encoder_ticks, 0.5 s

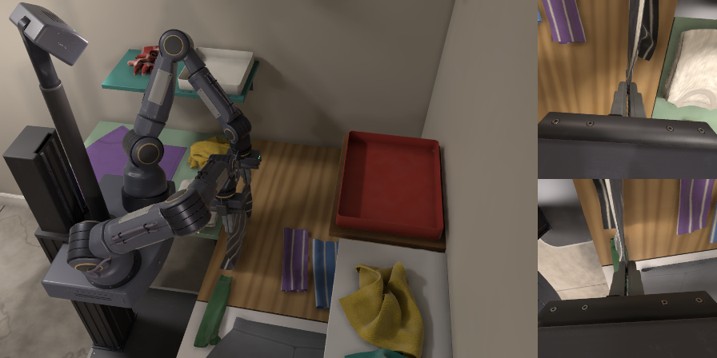R joints -13 60 47 101 -64 80 4, 370 43 959, 8 -21 -97, 99 -5 9, 2. L joints 39 22 34 123 -50 42 -63, 380 276 946, 9 -1 -100, -99 5 -9, 3. Torso joints 564. Base. Camera 681 -927 2154, -13 70 -70, 99 16 -2
1905,2734,2584,3193,1315,2959,2097,2,2493,2297,2439,3446,1480,2527,1336,3,564,0,0,2048

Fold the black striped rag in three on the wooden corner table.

1919,2785,2541,3157,1237,2926,2085,4,2443,2393,2376,3401,1365,2473,1421,4,564,0,0,2048
